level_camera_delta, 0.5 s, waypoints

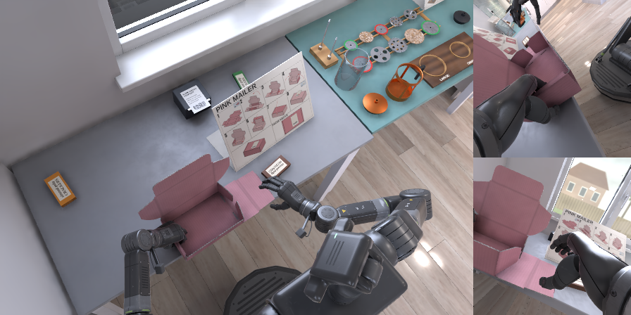R 174 1333 515, -60 75 26, -47 -60 65, 69, tips 15 5 124, 21 89 125, 4 89 125, -13 89 121, -27 89 109. L -147 1412 362, 1 100 1, -83 1 -56, 9, tips 16 -37 123, 21 -59 123, 5 -62 124, -13 -60 122, -27 -63 109. Base. Camera 1428, 4 89 45, 100 -5 0

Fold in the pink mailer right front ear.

R510569500514501510499t500500500i500500500m500500500r500500500l500502499 L503513498498500500509t500497500i501482503m500497502r500501500l500500500 B500500500
